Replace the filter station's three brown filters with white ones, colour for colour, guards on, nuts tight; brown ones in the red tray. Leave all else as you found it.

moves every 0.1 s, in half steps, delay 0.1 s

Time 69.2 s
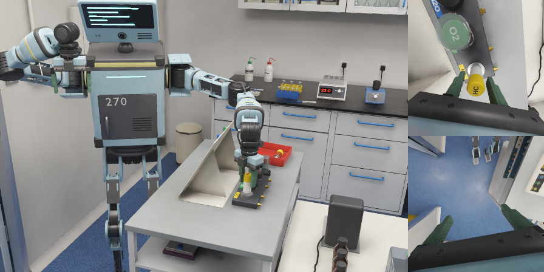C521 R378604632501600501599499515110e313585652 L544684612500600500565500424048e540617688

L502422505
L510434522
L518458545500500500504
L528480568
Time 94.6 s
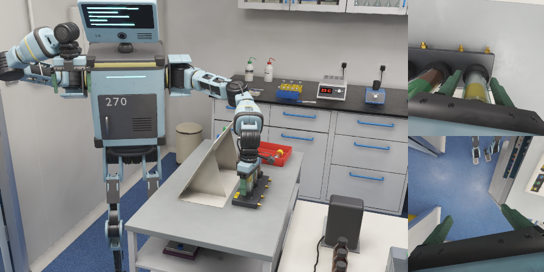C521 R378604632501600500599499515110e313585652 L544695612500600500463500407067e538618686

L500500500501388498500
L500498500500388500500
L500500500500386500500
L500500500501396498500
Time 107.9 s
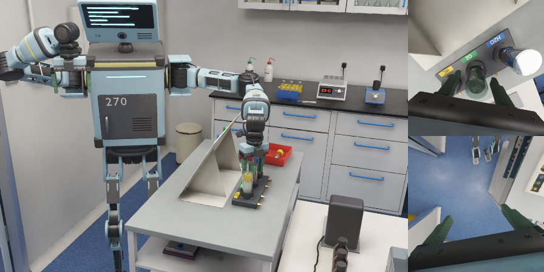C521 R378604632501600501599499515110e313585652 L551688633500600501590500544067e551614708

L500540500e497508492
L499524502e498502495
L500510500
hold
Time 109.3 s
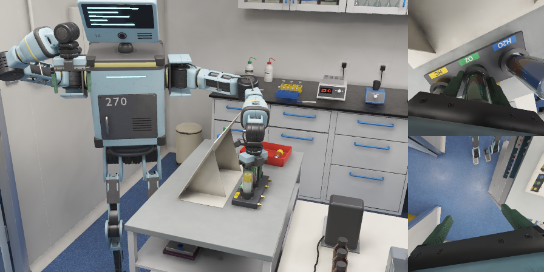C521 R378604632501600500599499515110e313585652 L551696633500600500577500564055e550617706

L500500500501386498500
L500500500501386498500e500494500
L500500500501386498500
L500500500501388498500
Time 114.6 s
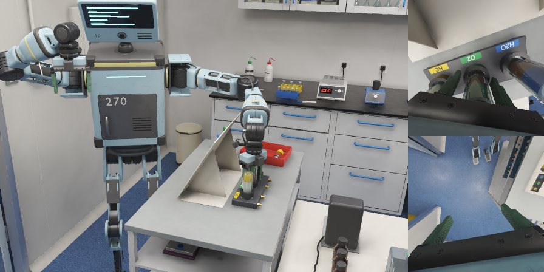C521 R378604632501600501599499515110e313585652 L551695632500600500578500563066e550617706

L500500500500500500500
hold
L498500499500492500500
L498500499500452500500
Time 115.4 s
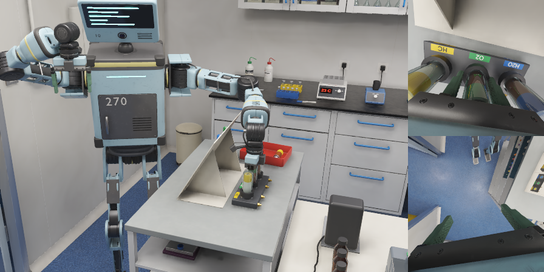C521 R378604633501600500599499515110e313585652 L552695632500600500522500598055e550617706

L499498497501388498500
L499498497501386498500
L499500497501386498500
L499500497499388497500
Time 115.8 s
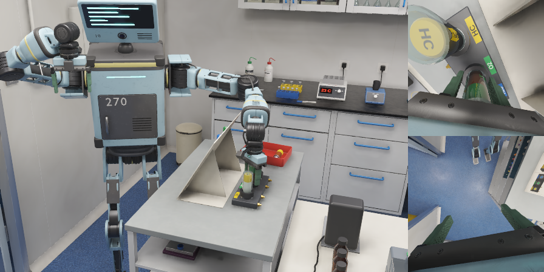C521 R378604633501600500599499515110e313585652 L552695633500600500441500580055e550617706

L499498497499388497500e499494497
L499498497499388497500
L500500496499388497500
L500500496499388497500
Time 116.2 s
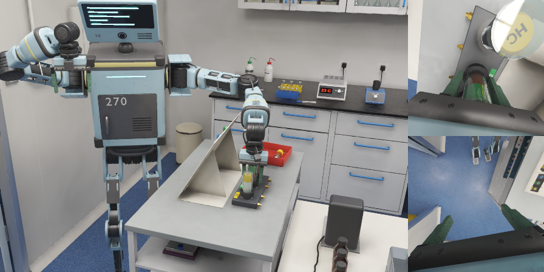C521 R378604633501600500599499515110e313585652 L552695633499600500400499509055e550616706

L500498496499386497500e499494497
L502498496502386496500
L502500496502386496500
L502500496502386496500
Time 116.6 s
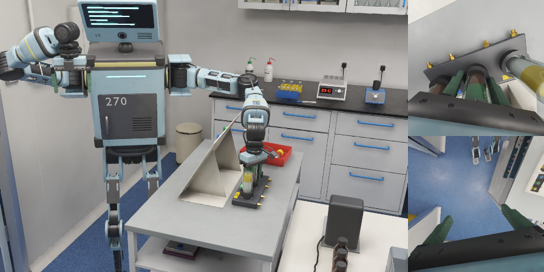C521 R378604633501600500599499515110e313585652 L551695633499600500436499423055e550616706

L502500496502388496500
L502500496502388496500e498494495
L501500498503386497500
L501500498503386497500
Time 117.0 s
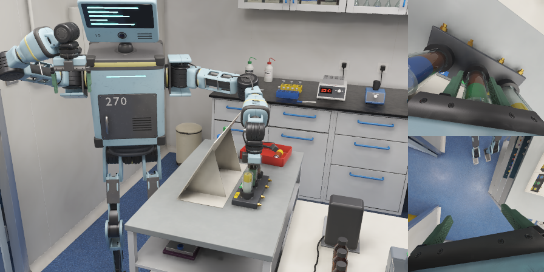C521 R378604633501600500599499515110e313585652 L551695632499600499505499400055e550616706

L501500498503386499500
L501500498502394501500
L501500498502430501500
L501500498502472501511
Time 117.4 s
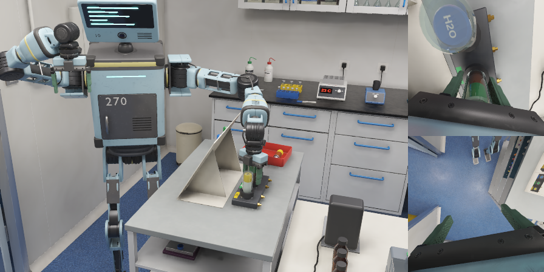C521 R378604633501600500599499515110e313585652 L551695632500600500575500434055e550616706

hold
hold
hold
hold
hold
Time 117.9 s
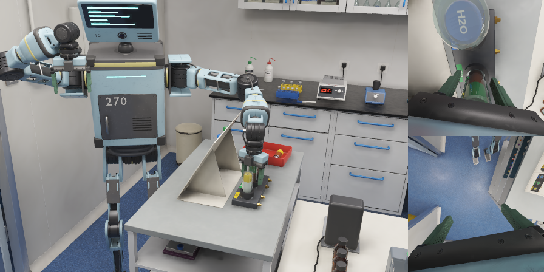C521 R378604632501600500599499515110e313585652 L551695632500600500579500438066e550616705

L502500501500548500500e500494500
L502500501500596500500
L500498500499612502500
L499500502499612502500
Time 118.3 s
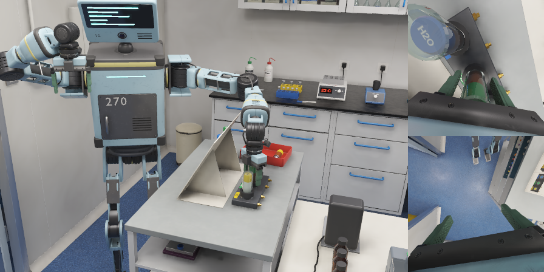C521 R378604632501600501599499515110e313585652 L552695632500600500543500410066e550615705

L500500500500612500500
L500500500500612500500e501496498
L498500499499614502500
L500500500499614502500
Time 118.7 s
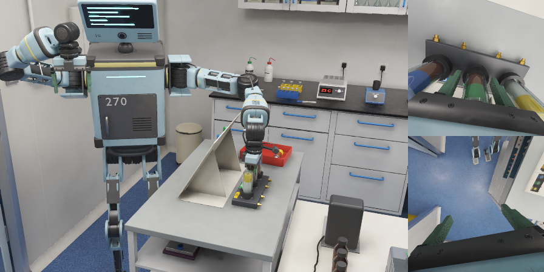C521 R378604632501600501599499515110e313585652 L552695632500600500460500408066e550616705

L500500500500614500500
L499500502500614500500
L500500500499614502500e500498500
L500500500499612502500
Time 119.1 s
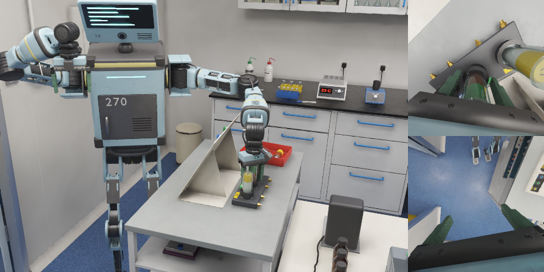C521 R378604632501600500599499515110e313585652 L551695633500600500404500471066e550616706

L498500499500612500500
L499502502500612500500
L500500500499612502500
L502500501499612502500e500496500
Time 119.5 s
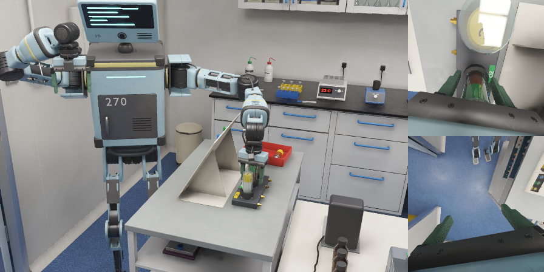C521 R378604632501600501599499515110e313585652 L551695632500600500415500553066e550616706

L502500501500612500500
L498498499500612500500
L498502499502614501500
L500500500500614500500
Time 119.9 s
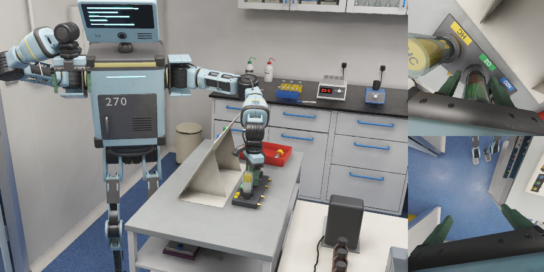C521 R378604632501600501599499515110e313585652 L551695632500600500495500600066e550617706

L502500501499612502500
L502500501499604502500e500496500
L500500500500566500500
L498498499500524500480
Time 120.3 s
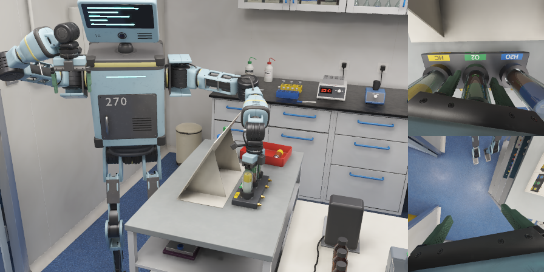C521 R378604632501600500599499515110e313585652 L552695633500600500559501581066e550617706

hold
hold
hold
L500500500500490500500
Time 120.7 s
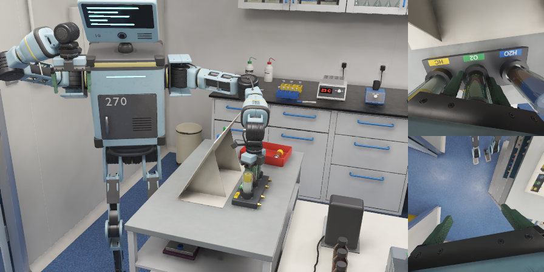C521 R378604632501600501599499515110e313585652 L551695633500600500563500578055e550616706

L500500500500452500500
L500500500501410498500
L500500500501392498500
L500500500501388498500
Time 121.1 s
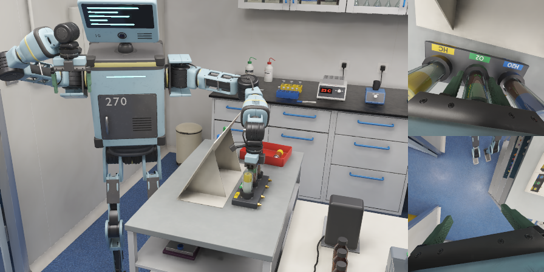C521 R378604632501600500599499515110e313585652 L551695633500600500521500598055e550617706

L500500500501388498500e499496497
L500500500501388498500
L500500500501388498500
L500500500501386498500
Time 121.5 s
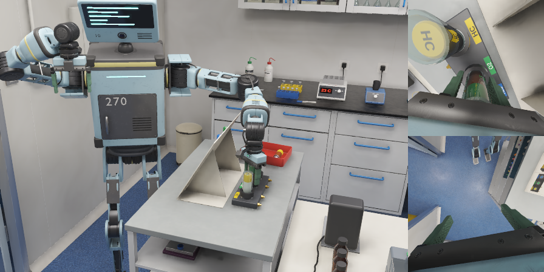C521 R378604632501600500599499515110e313585652 L551695632500600500441500581055e550616706

L499500502500388500500e501494498
L499500502500388500500
L499500502501388498500
L499500502501388498500
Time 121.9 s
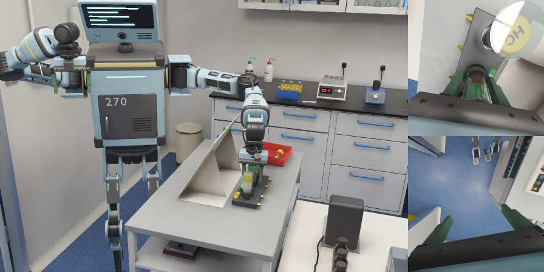C521 R378604632501600501599499515110e313585652 L551695632500600499400500508055e550616706

L499500502501386498500
L499500502501388498500
L499500502503388499500e497494497
L499500502503386499500
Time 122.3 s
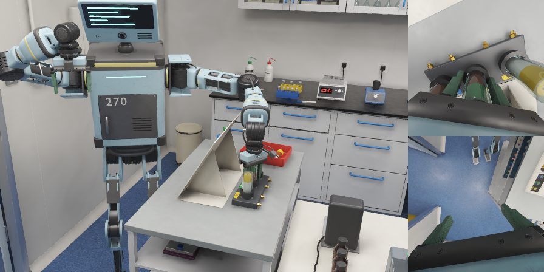C521 R378604632501600501599499515110e313585652 L552695632500600499428499431055e551616706

L499500502503386499500
L497500501503388499500
L497500501503388499500
L497500501503388499500e498494495
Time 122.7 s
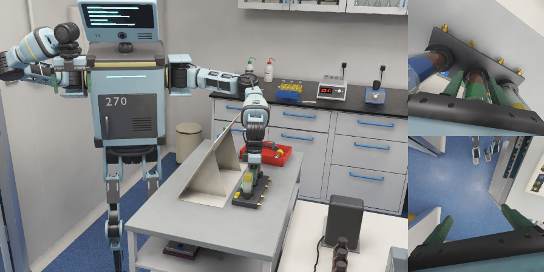C521 R378604632501600501599499515110e313585652 L552695633500600499516499401055e550616706

L497500501503394499500
L497500501502434501500
L498500499502478501511
hold
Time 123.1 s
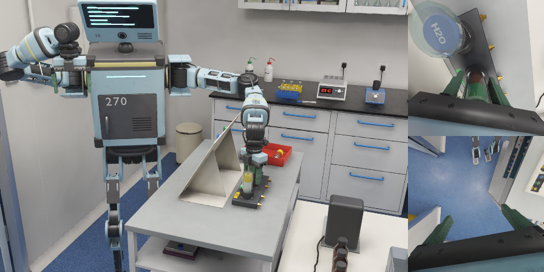C521 R378604632501600501599499515110e313585652 L552695633500600499562499421055e550615706

hold
hold
L502500501500500500500
hold
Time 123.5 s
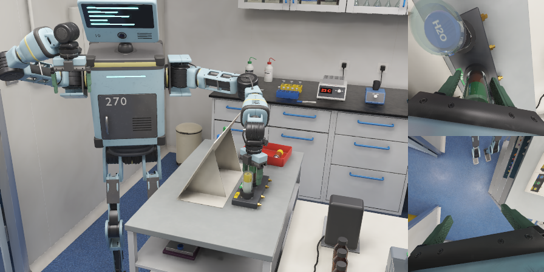C521 R378604632501600500599499515110e313585652 L551695632500600500562500421066e550615706

hold
hold
L500500500500548500500
L500500500500594500500
L500502500499610502500
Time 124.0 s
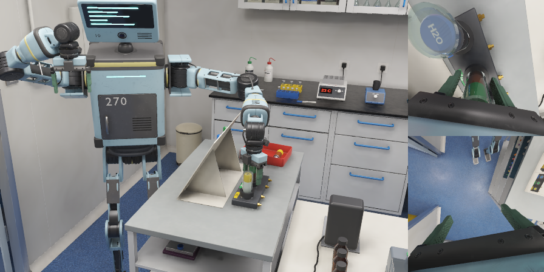C521 R378604632501600500599499515110e313585652 L552695633500600500550500413066e550615706

L500500500499614502500e501498498
L500500500500614500500
L498500499500612500500
L500500500500612500500
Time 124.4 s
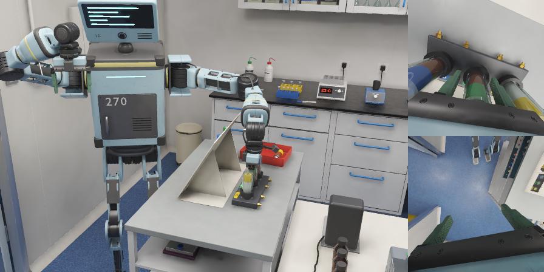C521 R378604632501600501599499515110e313585652 L552695633500600500468500405066e550615706

L502500501500612500500
L500500500499612502500e500496500
L500500500501612503500
L500498500500612500500
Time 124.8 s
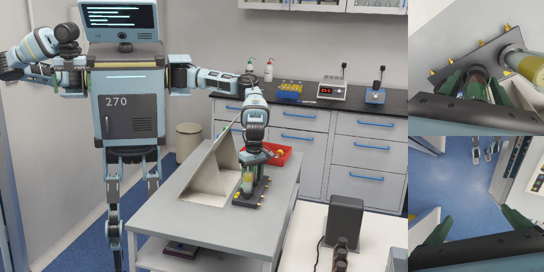C521 R378604632501600500599499515110e313585652 L552695633500600500404500471066e550616706

L500500500500614500500
L500500500499614502500
L500500500499614502500
L502502501500612500500e501496498
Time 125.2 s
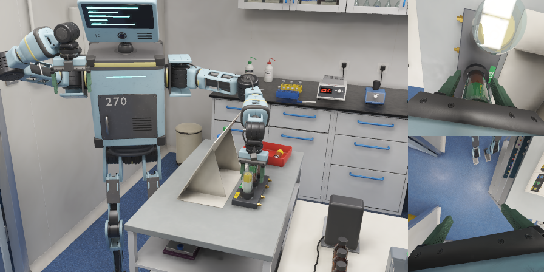C521 R378604632501600501599499515110e313585652 L551695632500600500410500545066e550616706

L500500500500612500500
L498500499500614500500
L500498500499614502500
L502500501502612501500
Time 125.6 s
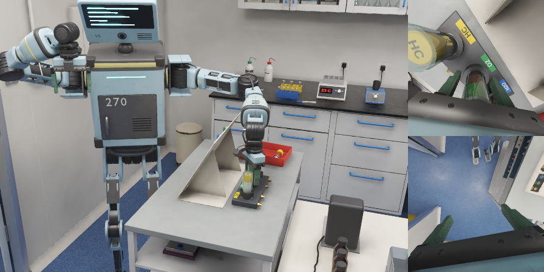C521 R378604632501600500599499515110e313585652 L551695633500600500475500597066e551616706

L502502501502612501500
L500502500500614500500e498496499
L500500500499604502500
L498498499499564502500
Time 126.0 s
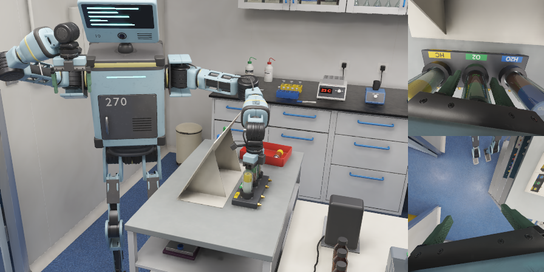C521 R378604632501600501599499515110e313585652 L552695633500600500557500582066e550617706

L499504502502524501480
hold
hold
L502498501
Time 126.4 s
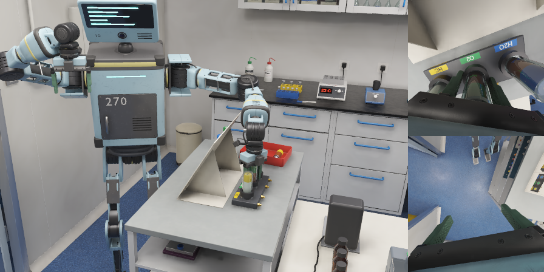C521 R378604632501600501599499515110e313585652 L551695633500600500579500562056e550617706

L502498501500490500500
L502498501499452497500
L502498501499412497500
L502498501501394498500
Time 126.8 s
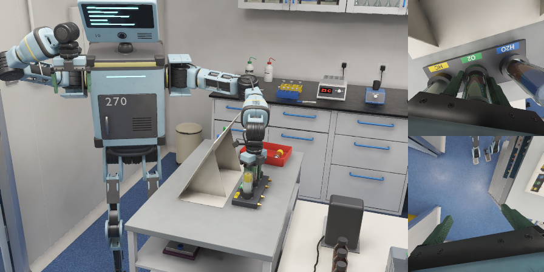C521 R378604632501600500599499515110e313585652 L551695633500600500568500573055e550617706

L502498501501390498500
L502498501501390498500e501492498
L502498501501388498500
L502498501501388498500
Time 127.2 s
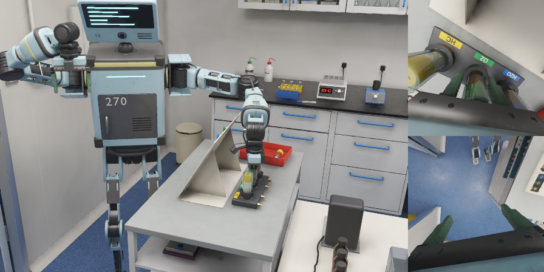C521 R378604632501600500599499515110e313585652 L551695632499600499493500600055e550616706

L502498501501390498500
L502498501503390499500
L501498503503390499500
L501498503503390499500e498492495
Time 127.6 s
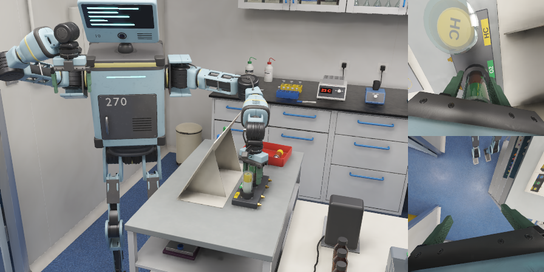C521 R378604632501600500599499515110e313585652 L551695632499600499421500561055e551617707

L501498503503390499500
L501498503503390499500
L501498503503390499500
L501498503503390499500
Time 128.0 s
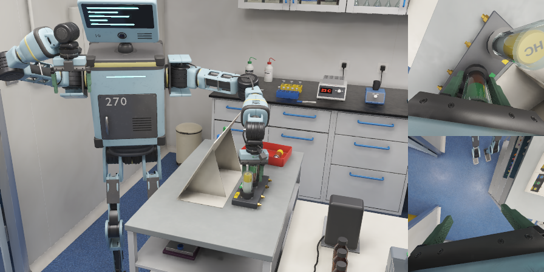C521 R378604632501600501599499515110e313585652 L552695632500600499404500472055e550616706

L501498503503390499500
L501498503503390499500e499494497
L501498503503390499500
L501498503503388499500
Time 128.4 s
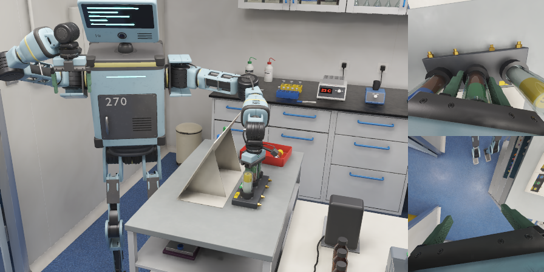C521 R378604632501600501599499515110e313585652 L552695632500600499447499415055e551616706

L499498502503390499500
L499498502503390499500
L499498502503390499500e498492495
L499498502503390499500
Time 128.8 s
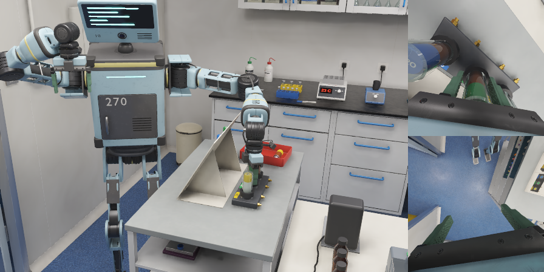C521 R378604632501600500599499515110e313585652 L552695633500600499528499404055e551616707

L500498500503396499500
L500500500500436500500
L500500500500478500511
hold
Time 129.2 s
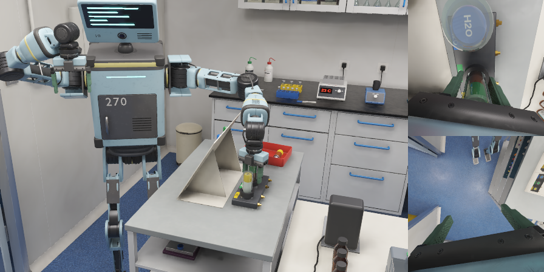C521 R378604632501600501599499515110e313585652 L552694633500600500582500443055e550615706

hold
hold
hold
hold
L500492500499530502500
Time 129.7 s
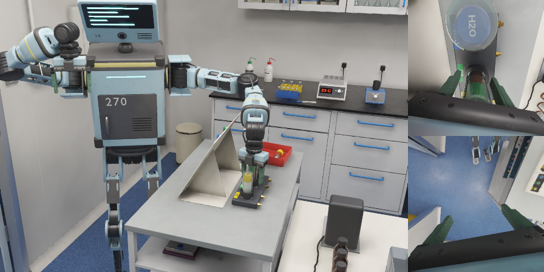C521 R378604632501600500599499515110e313585652 L552694633500600500583500444066e550615706

L498484499499554502500
L498488499500540500500
hold
hold
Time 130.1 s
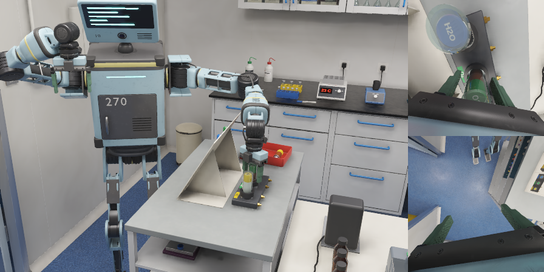C521 R378604632501600500599499515110e313585652 L551692633500600500566500425066e551615706

hold
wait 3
L500500500500500500462
hold
hold
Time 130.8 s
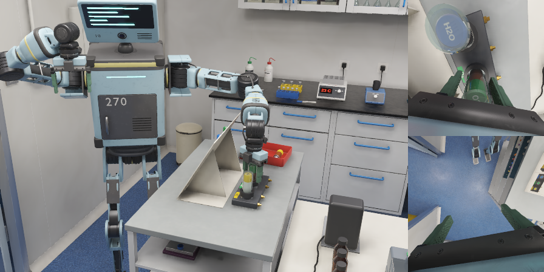C521 R378604632501600500599499515110e313585652 L551692633500600500566500425048e551615706

hold
hold
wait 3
L500490500
L500484500
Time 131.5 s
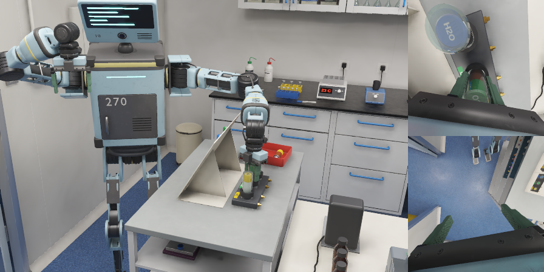C521 R378604632501600501599499515110e313585652 L551692633500600500566500425039e551615706

L501486498
L500496500
hold
hold
L500496500
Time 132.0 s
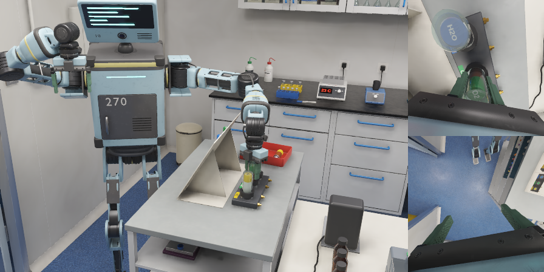C521 R378604632501600500599499515110e313585652 L551690632500600500566500425039e551614707

L500482500
L500462500
L500442500
L500426500e502470510
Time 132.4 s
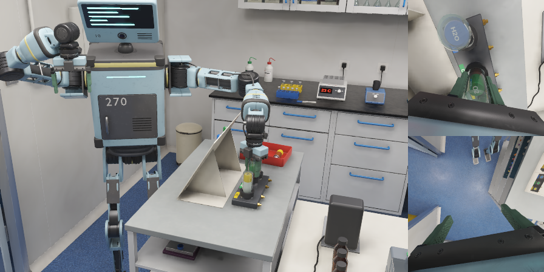C521 R378604632501600501599499515110e313585652 L551686632500600500566500425039e551613707

L500422500
L498426499
L498444499
L501460498
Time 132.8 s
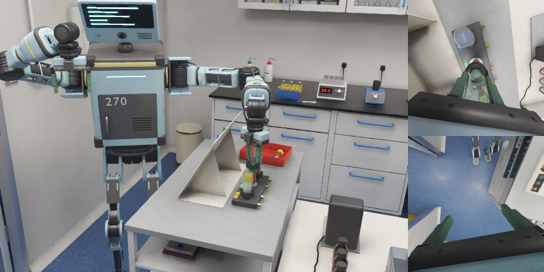C521 R378604632501600501599499515110e313585652 L551670633500600500566500425039e552607709

L500480500
hold
L500500500
hold
